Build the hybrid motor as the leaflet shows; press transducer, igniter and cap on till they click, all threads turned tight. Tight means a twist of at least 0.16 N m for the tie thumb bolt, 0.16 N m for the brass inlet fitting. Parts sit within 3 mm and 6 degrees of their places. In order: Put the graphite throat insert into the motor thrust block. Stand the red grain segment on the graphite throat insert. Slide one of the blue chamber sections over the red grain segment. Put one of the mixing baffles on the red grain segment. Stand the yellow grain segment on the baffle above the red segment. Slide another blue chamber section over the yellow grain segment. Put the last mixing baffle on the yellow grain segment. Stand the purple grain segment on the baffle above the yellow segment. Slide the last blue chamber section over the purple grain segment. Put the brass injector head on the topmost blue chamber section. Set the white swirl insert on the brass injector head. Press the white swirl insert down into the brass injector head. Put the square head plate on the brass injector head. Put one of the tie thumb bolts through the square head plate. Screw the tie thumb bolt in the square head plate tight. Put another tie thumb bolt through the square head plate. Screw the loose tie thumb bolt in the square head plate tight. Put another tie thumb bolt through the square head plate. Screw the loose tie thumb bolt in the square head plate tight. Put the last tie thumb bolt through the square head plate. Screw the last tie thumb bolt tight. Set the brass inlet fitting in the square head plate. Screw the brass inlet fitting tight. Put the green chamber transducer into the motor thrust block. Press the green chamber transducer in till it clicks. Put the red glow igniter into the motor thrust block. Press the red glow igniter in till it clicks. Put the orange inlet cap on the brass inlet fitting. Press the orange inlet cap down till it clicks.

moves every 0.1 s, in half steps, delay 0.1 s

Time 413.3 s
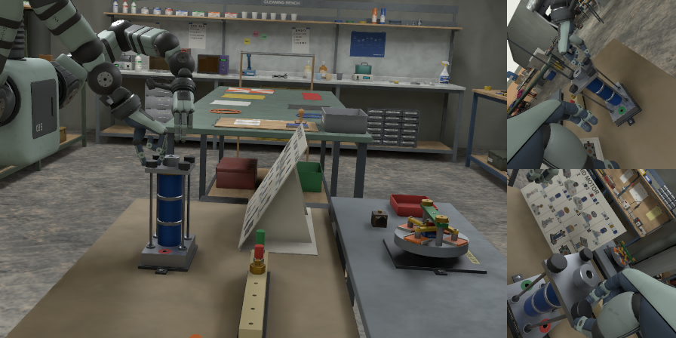C512 R445569571500600501597500523010t510524604i513555605m506538553r491536547e392473522 L451565634500600501480499598052t512493605i520429605m505429605r491466555e400504706

hold
Rt507518494i502483494
R497496500t499500500i500499500
Ri500501500
Rt501500500
R497496498t501500500i501500500
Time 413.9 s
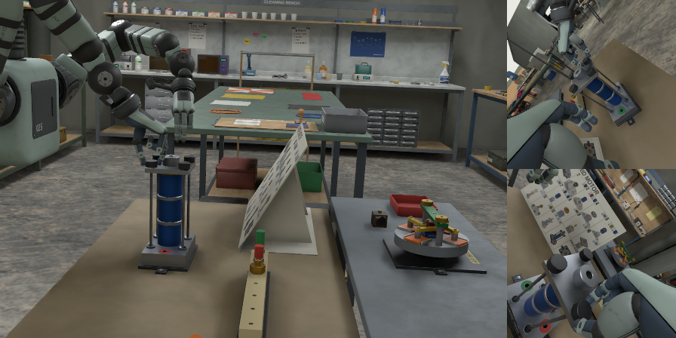C512 R445569571500600501597500523012t509522604i512556605m506538553r491536547e392473522 L451565634500600501480499598052t512493605i520429605m505429605r491466555e400504706

Rt501499500i500501500
Rt501495500i500504500
Rt502494500i500505500m500499504r500499504
Rt502497500m500500505r500498505
Ri500501500m500500505r500498506
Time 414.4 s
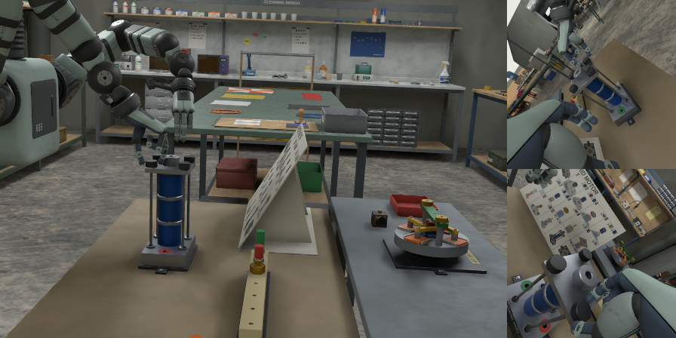C512 R445568571500600501597500523017t510519604i513559605m506538553r491536547e391473522 L451565634500600501480499598052t512493605i520429605m505429605r491466555e400504706

Rt501501500i500499500m499500505r500499504
R498500496t501501500m499500504r500500503
Rm500499504r500500502
Rm500500502
hold
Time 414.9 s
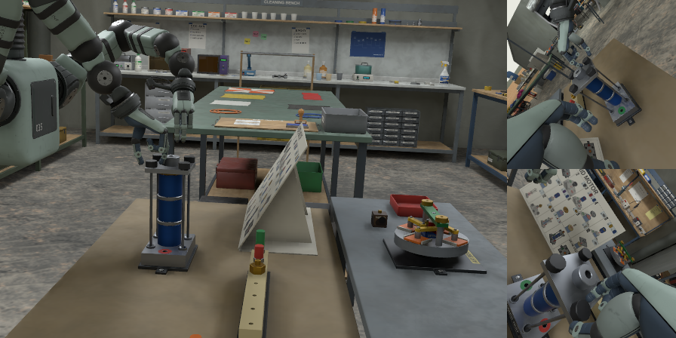C512 R445568571500600501597500523019t512518604i513561606m505537561r492534555e391473522 L451565634500600501480499598052t512493605i520429605m505429605r491466555e400504706

hold
R498474499500498500500t500496500i500503500e496506473
R500450497500494500500t500494500i500506500e490514449
R515438484500492497500e494526434
R534448470498492499500e505536433
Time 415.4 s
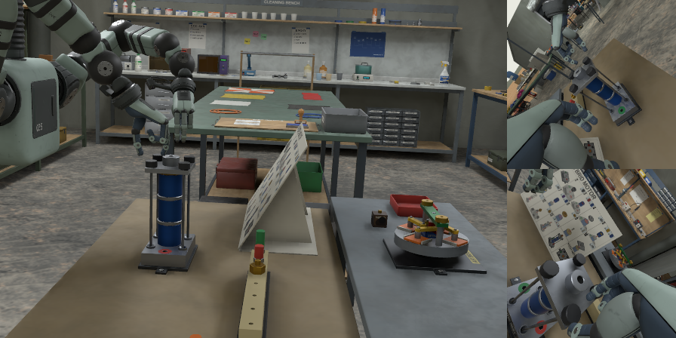C512 R445562570500600501597499525024t512514604i513565606m505537562r492534555e390474517 L451565634500600501480499598052t512493605i520429605m505429605r491466555e400503706

R558482456500494500500e522544443
R575520444500494500500
R581542439500494500500
R577548441500492500500
R576550443498492499500
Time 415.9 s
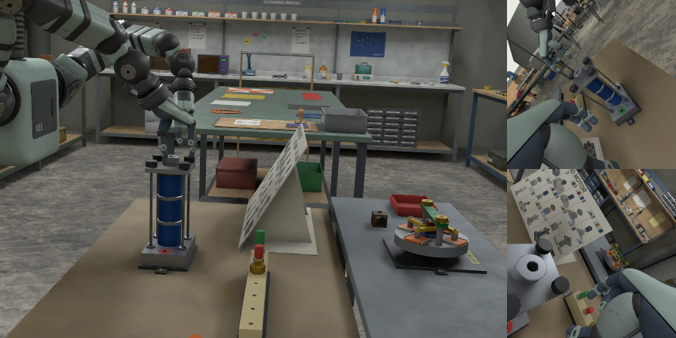C512 R461562559500600501595500531028t512512604i513567605m505537562r492534555e395485503 L451565634500600501480499598052t512493605i520429605m505429605r491466555e400504706

R573552443498494499500
R575554444501494498500
R573556446501492498500
R573560446498492499500
R572560448498494499500
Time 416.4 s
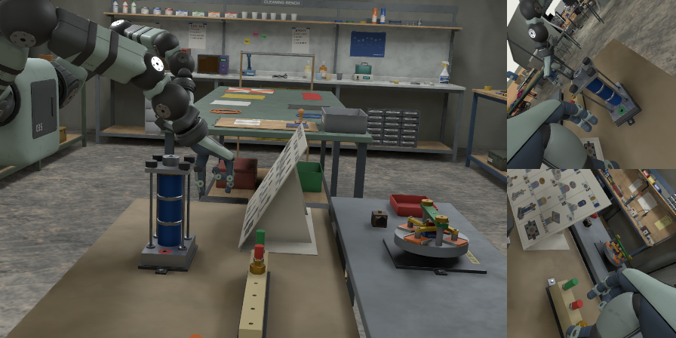C512 R483578542500600501593500537028t512512604i513567605m505537562r492534555e405498498 L451565634500600501480499598052t512493605i520429605m505429605r491466555e400504706

R570562451501494498500
R566562453501494498500
R556560458500492500500
R545554466498492499500
R527544478500494497500
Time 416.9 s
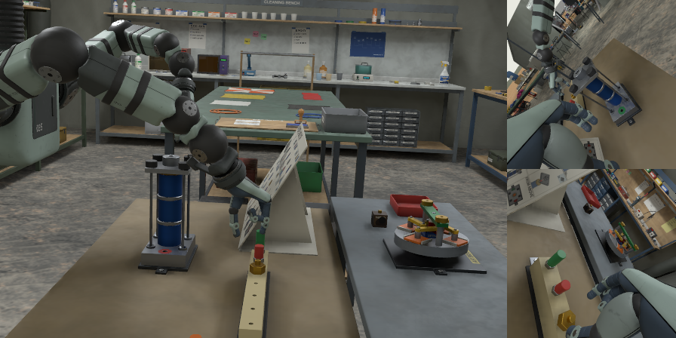C512 R499593530500600500590500543028t512512604i513567605m505537562r492534555e417511501 L451565634500600501480499598052t512493605i520429605m505429605r491466555e400504706

R514530488501496498500
R504514495
hold
hold
hold
hold
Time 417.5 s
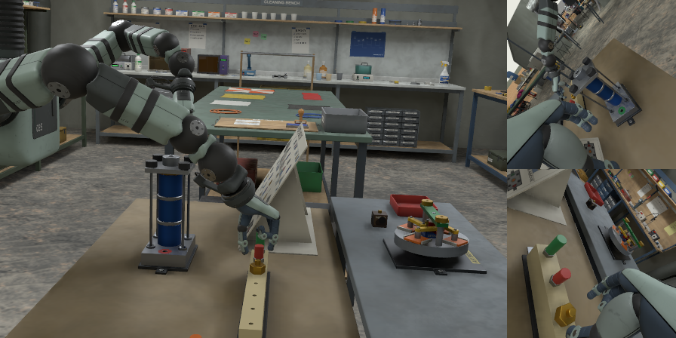C512 R504601527500600500589499546028t512512604i513567605m505537562r492534555e421518503 L451565634500600501480499598052t512493605i520429605m505429605r491466555e400504706

hold
R499498502
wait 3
R497512500t501504500i500496500
R496526502t501506500i500495500
R497534500i500495500
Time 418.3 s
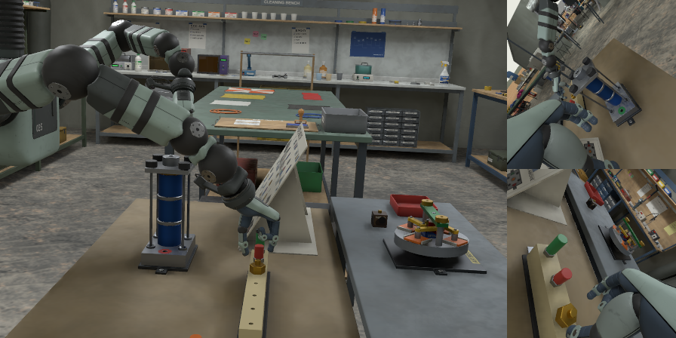C512 R504602527500600500589500546025t513513604i513565606m505537562r492534555e421518503 L451565634500600501480499598052t512493605i520429605m505429605r491466555e400504706

R497534500t500504500i500495500
R497528500t500504500i500494500
R497520500i500494500
Rt500504500i500494500
R497502500t500504500i500499500
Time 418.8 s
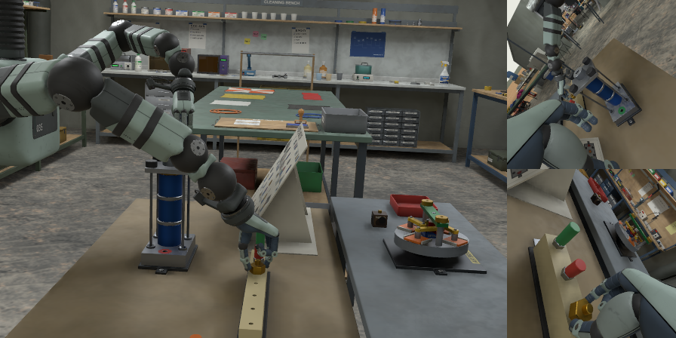C512 R504610527500600500589500546015t513520604i513558606m505537562r492534555e423523504 L451565634500600501480499598052t512493605i520429605m505429605r491466555e400504706

Rt499500500i500498499
Rt500507498i501490497m500500499r500500499
Rt501515496i502482495m500500497r500500498
Rt502521493i503478492
Rm500500497r500500498
Rt502521493m500500497r500500498
Rr500500498
Rm500500497r500500498
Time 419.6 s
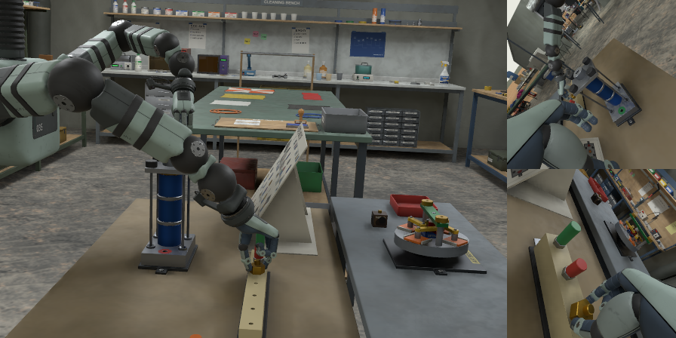C512 R504610527500600500589499546012t513522604i512555605m505537558r492534552e423524504 L451565634500600501480499598052t512493605i520429605m505429605r491466555e400504706

hold
R497494500498498499500i504479492m500500498r500500498
R497476500498486499500m500500498r500500498
R494450501500474500500
R486424512500468500500m500501498r500501498
R475408521500468500500
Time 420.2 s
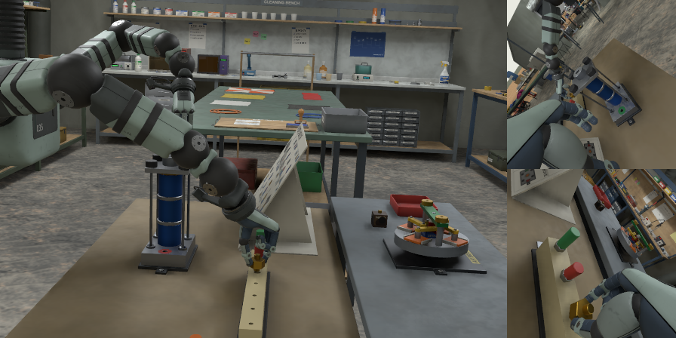C512 R503606527501600500584500554012t513522604i514555605m505537554r492534549e422521504 L451565634499600501480499598052t512493605i520429605m505429605r491466555e400504706

R464408533500466500500
R458414540500466500500
R453420547499468502500t503520493r500501499
R449424549499468502500e476456501
R446428552500466500500
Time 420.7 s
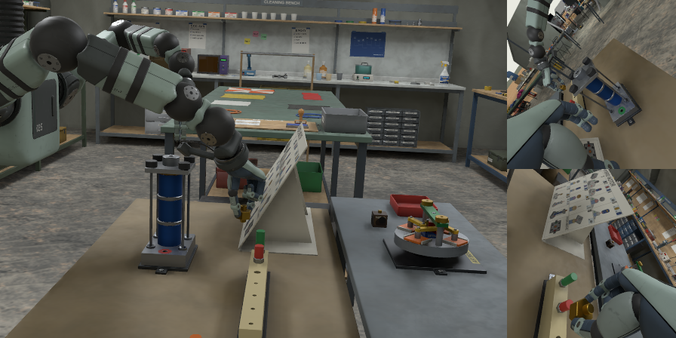C512 R495583536501600500564500577012t512522604i514555605m505538553r492535548e416506503 L451565634500600501480499598052t512493605i520429605m505429605r491466555e400504706

R444430555500466500500
R441434558500468500500
R440438560500468500500
R437442560499468502500
R436446562500468503500
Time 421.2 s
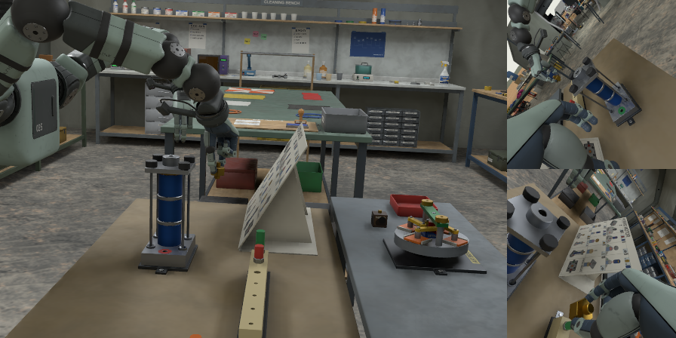C512 R480565551501600500538499592012t513522604i514555605m505538553r492536547e408494505 L451565634500600501480499598052t512493605i520429605m505429605r491466555e400504706

R435452563502468501500
R432458566500466500500
R431466568500466500500t504520493r500501500
R431480568500468500500
R441506558500468500500
